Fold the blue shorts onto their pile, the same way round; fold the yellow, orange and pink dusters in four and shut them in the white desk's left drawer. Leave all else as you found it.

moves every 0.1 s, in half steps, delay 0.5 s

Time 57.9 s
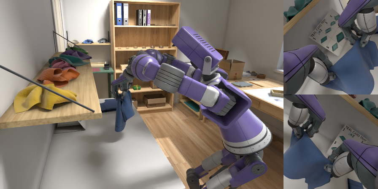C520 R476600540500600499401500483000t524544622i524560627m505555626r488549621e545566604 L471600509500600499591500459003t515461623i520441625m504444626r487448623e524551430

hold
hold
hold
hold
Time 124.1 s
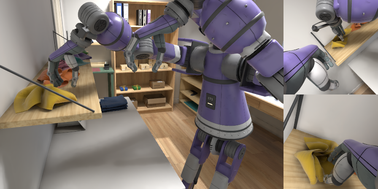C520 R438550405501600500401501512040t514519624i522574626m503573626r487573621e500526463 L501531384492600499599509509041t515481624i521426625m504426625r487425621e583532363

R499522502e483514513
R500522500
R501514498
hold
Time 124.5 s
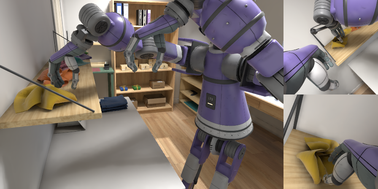C520 R439551403500600500401500516038t515520624i521574625m504574626r487574621e502525460 L501531384491600499599509509041t515481624i521426625m504426625r487425621e583532363

hold
R499500502
hold
R500506500
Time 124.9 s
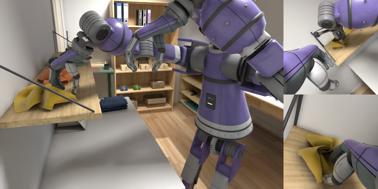C520 R439556403500600500401500516038t515520624i521574625m504574626r487574621e499528463 L501531384492600499599508509041t515481624i521426625m504426625r487425621e583532363

R500510500
R500512500
R500512500
hold
hold
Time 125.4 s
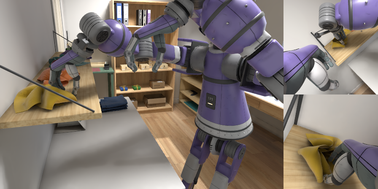C520 R439556403500600500401500516038t515520624i521574625m504574626r487574621e499529463 L501531384491600499599509509041t515481624i521426625m504426625r487425621e583532363

hold
Rt500502500i500497500m500496499r500497500
Rt500504500i500495500m500494499r500495500
Ri500495500
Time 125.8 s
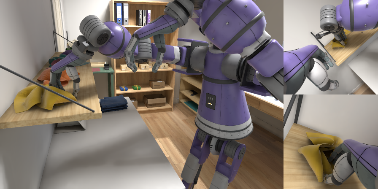C520 R439559403500600500401500516038t515520624i521574625m504574626r487574621e497531464 L501531384492600499599509509041t515481624i521426625m504426625r487425621e583532363

Rt500504500i500495500m500495500r500495500
Ri500495500m500495500r500495500
Rt500503500i500495500r500495500
Rt500503500i500495500m500495500r500495500
Rt500503500i500495500m500495500r500495500
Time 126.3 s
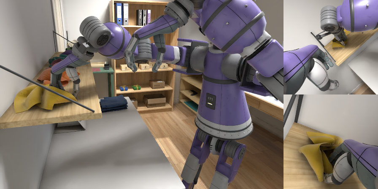C520 R439559403500600500401500516032t515522624i521570625m504569625r487570621e497531464 L501531384492600499599509509041t515481624i521426625m504426625r487425621e583532363

Rt500504500i500495500m500495500r500495500
Rt500504500i500494500m500495500r500495500
Rt500504500i500494500m500495500r500495500
Rt500504500i500494500m500495500r500495500
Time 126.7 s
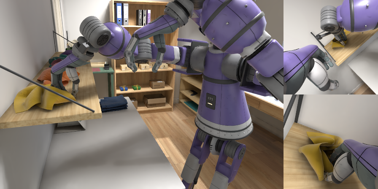C520 R439559403500600500401500516022t515526624i521564626m504563625r487564621e497531464 L501531384492600499599509509041t515481624i521426625m504426625r487425621e583532363

Rt500504500i500494500m500495500r500495500
Rt500504500i500494499m500495500r500495500
Rt500504500i500493499m500495500r500495500
Rt500505500i500494498m500495500r500495500
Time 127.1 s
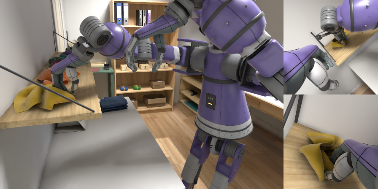C520 R439559403500600500401500516012t515530624i521557626m504557625r487558622e498531464 L501531384492600499599509509041t515481624i521426625m504426625r487425621e583532363

Rt500506500m501495500r500495500
Rt500507500
Rt500505499i500498499m500499499
Rt502517494i499492497m500495497
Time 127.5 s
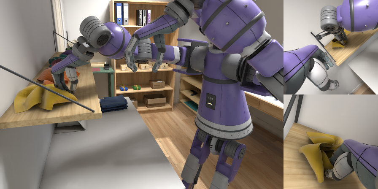C520 R439559403500600500401500516003t515533624i521552626m503552625r487552622e498531464 L501531384491600499599509509041t515481624i521426625m504426625r487425621e583532363

Rt504530487i498484493m501491495
Rt505538481i497478490m502488494
hold
hold
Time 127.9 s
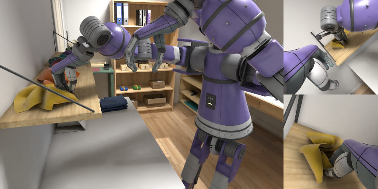C520 R439559403500600500401500516000t515535626i522550625m504548626r487547622e498531464 L501531384492600499599509509041t515481624i521426625m504426625r487425621e583532363

hold
hold
hold
hold
hold
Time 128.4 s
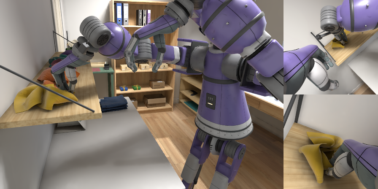C520 R439559403500600500401500516000t514536625i521549625m503545625r487547622e498531464 L501531384492600499599509509041t515481624i521426625m504426625r487425621e583532363

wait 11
R503480502501496503500 L504504498
R507460504500492504500 L509508496
R509446505500488507500 L512508495
R508446507501488505500 L512508495
R509448505501490505500 L510508494
R509450505500490504500 L510510494
R509446505499488506500 L510510494
R509448508500488507500 L512512495500502500500
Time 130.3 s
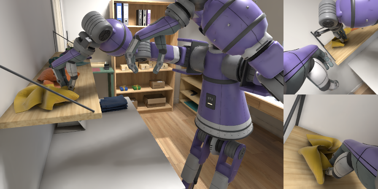C520 R440552404497600500401497511000t514536625i521549625m503545625r487547622e496529466 L503532383491600499599509509041t515481624i521426625m504426625r487425621e584533362

R519454511500486507500 L516522493499504502500
R528462516499484509500 L519532490500504504500
R534466522498480508500e469498554 L523538488500504504500
R535468523498480508500 L524538491500504504500
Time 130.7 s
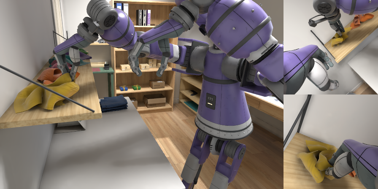C520 R441541405493600500400493503000t514536625i521549625m503545625r487547622e495524469 L505534382491600499599509509041t515481624i521426625m504426625r487425621e587534361

R535468523498480508500 L522540490500504504500
R536468521499482509500 L522538490501506505500
R534466522499482509500 L523538488501506505500
R534466522499480509500 L523540488500506504500
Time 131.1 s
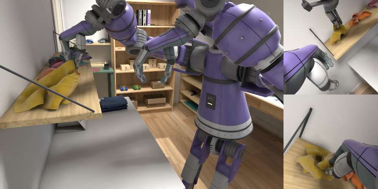C520 R446533408487599498401487492000t514536625i521549625m503545625r487547622e491523476 L508540380489599499599511506041t515481624i521426625m504426625r487425621e593539359

R534466522498480508500 L522540490500504504500
R535470523498480508500 L522540490500504504500
R535484523498484508500e490490541 L520544493500506504500
R537500524499486506500e490490545 L516550496501508505500
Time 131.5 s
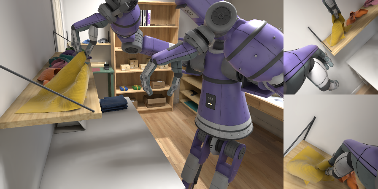C520 R453526412480598495404480479000t514536625i521549625m503545625r487547622e487522485 L513548378485599500599515502041t515481624i521426625m504426625r487425621e602546357

R536510525498486503500e490490550 L514552496502508508500
R535514527499486502500e492492551 L514554496502508508500
R537514528499488502500e493498544 L514554499500508507500
R538510526499488502500 L514552499499508509500
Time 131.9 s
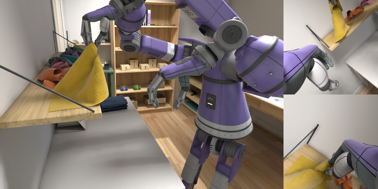C520 R460520416475596491410473467000t514536625i521549625m503545625r487547622e485521492 L517556376482598500598518499041t515481624i521426625m504426625r487425621e611551356

R539514525499486502500 L515556497500508507500
R537514524499486502500 L514556496502508508500
R536514525498486503500 L513554498502508508500
R538512526498488503500 L513554498499508509500
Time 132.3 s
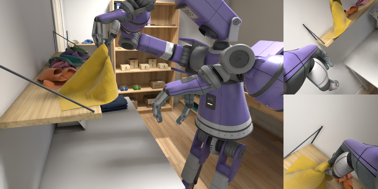C520 R468522422473595487414470459000t514536625i521549625m503545625r487547622e484520502 L520566376476597502597524494041t515481624i521426625m504426625r487425621e621556357

R538512526498488503500 L515554497499508509500
R534512524499488502500 L515550497500508507500
R522508515 L508534498
R508502507500496500500
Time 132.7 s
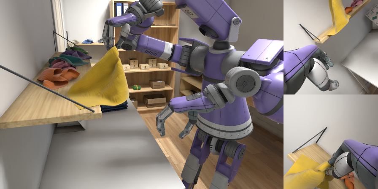C520 R474525426473595484418468452000t514536625i521549625m503545625r487547622e482522507 L522576375472596504595529489041t515481624i521426625m504426625r487425621e628558359

L498502499
hold
hold
hold
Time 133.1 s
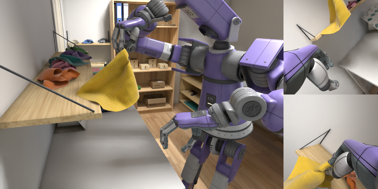C520 R482527431472594480423466446000t514536625i521549625m503545625r487547622e481525512 L525587375467594506593534484041t515481624i521426625m504426625r487425621e636559361

hold
hold
hold
hold
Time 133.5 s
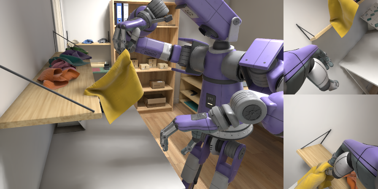C520 R482527431472594480424466445000t514536625i521549625m503545625r487547622e481525513 L525587375467594506593534484041t515481624i521426625m504426625r487425621e636560361

B498498497
B491493489
B482486478
B473479467
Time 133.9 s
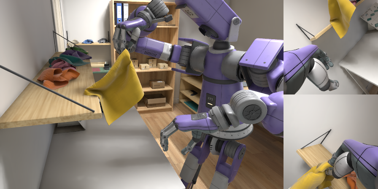C520 R482527431472594480424466445000t514536625i521549625m503545625r487547622e481525513 L525587375467594506593534484041t515481624i521426625m504426625r487425621e636560361

B465473457
B459469451
L502498504 B457467448
B456467446
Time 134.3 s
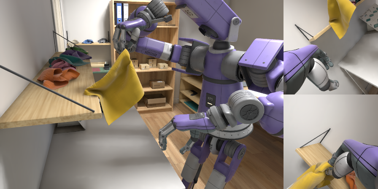C520 R482528434472594481423466446000t514536625i521549625m503545625r487547622e482525516 L523588378467594507592534482041t515481624i521426625m504426625r487425621e635560362

B456467445
B459469449
B464473456
B471479465
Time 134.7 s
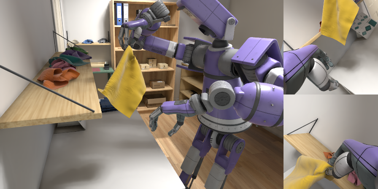C520 R483527467470594484417466456000t514536625i521549625m503545625r487547622e493525544 L518587405468594510589534471041t515481624i521426625m504426625r487425621e627560373

B480485475
B490492487
hold
hold
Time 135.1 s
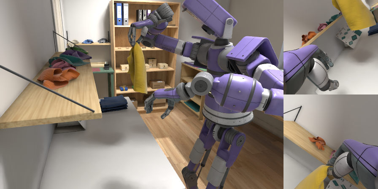C520 R491527507467594489411465471000t514536625i521549625m503545625r487547622e515525585 L515587440470594515584534457041t515481624i521426625m504426625r487425621e617560393

hold
hold
hold
hold
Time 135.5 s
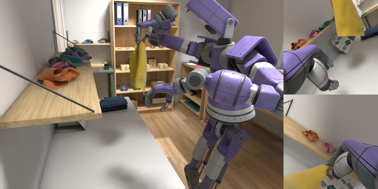C520 R495527518467594490410465475000t514536625i521549625m503545625r487547622e522525595 L516587451471594517581534453041t515481624i521426625m504426625r487425621e615560398

hold
hold
hold
hold
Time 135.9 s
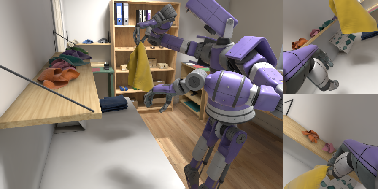C520 R494527517467594491410466475000t514536625i521549625m503545625r487547622e522525594 L515587449471594517581534453041t515481624i521426625m504426625r487425621e615560398

hold
hold
hold
hold
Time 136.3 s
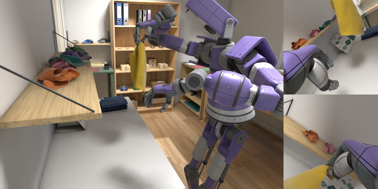C520 R494527517467594491410466475000t514536625i521549625m503545625r487547622e522525594 L515587450471594517581534453041t515481624i521426625m504426625r487425621e615560398

hold
hold
hold
hold
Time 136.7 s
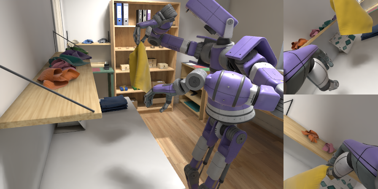C520 R494527517467594491410466475000t514536625i521549625m503545625r487547622e522525595 L515587450471594517581534453041t515481624i521426625m504426625r487425621e615560398

hold
hold
hold
hold
